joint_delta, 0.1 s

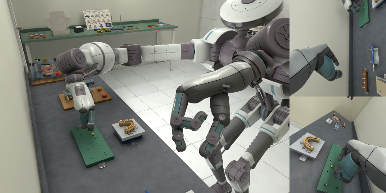R joints 123 28 -74 68 107 -74 -44, 894 -45 58, 1 -1 -100, 13 99 -1, 6, tips 24 39 133, 26 77 135, 9 54 93. L joints 145 72 -85 110 67 -61 -14, 807 422 264, 54 46 -70, -71 70 -8, 10, tips 21 -36 153, 23 -80 155, 9 -55 93. Torso joints 268. Base. Camera 1046 670 527, -43 -79 -44, -88 48 0

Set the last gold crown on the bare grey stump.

R504531483560453562634499t500500500m500500500 L499500499500499500500499t500500500i500500500m500500500 B500500500
